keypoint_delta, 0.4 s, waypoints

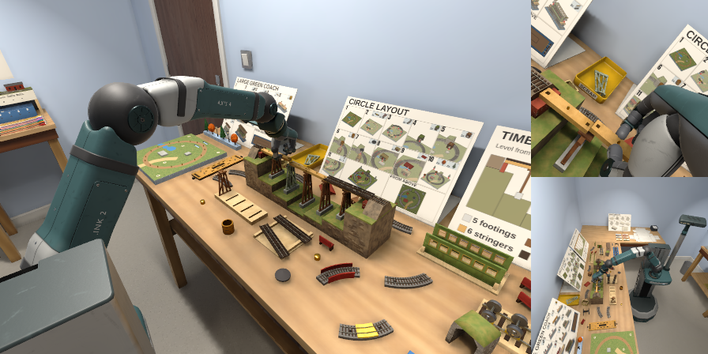R 30 423 827, -10 99 10, 73 0 68, 3, tips 18 33 107, 18 58 108, 7 43 66. Base. Camera 562, -3 51 86, 100 7 0

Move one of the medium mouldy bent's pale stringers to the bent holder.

R499493499504499503498499497t499505497i501493496m500501496 B501500500
